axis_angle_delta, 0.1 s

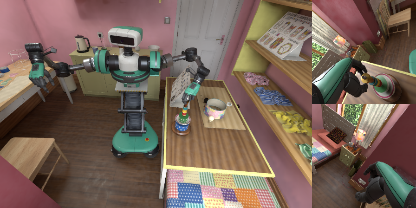R 416 -411 1209, 0 17 -99, 100 10 1, 39, tips 15 10 125, 15 83 126, 6 44 74, -10 40 66, -21 39 59. L 354 423 1073, -1 1 -100, -71 70 1, 28, tips 7 -27 123, 24 -71 126, 6 -68 125, -10 -43 56, -22 -41 51. Base. Camera 1147 172 1705, -77 4 -64, 2 100 3

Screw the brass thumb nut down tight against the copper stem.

right position: 0.1 0.0 0.0; gripper: 3.9; thumb: 0.0 0.0 0.0; index: 0.0 0.1 0.0; middle: 0.0 0.0 0.0; ring: 0.0 0.0 0.0; little: 0.1 0.0 0.0
left position: -0.1 0.0 0.0; rotation: 0.02 -0.01 1.00 28.5; gripper: 3.7; thumb: 0.8 0.6 0.1; index: 0.0 -0.2 0.0; middle: 0.0 -0.5 0.0; ring: 0.0 0.1 0.3; little: 0.1 0.3 0.4
base: 0.0 0.0 0.0
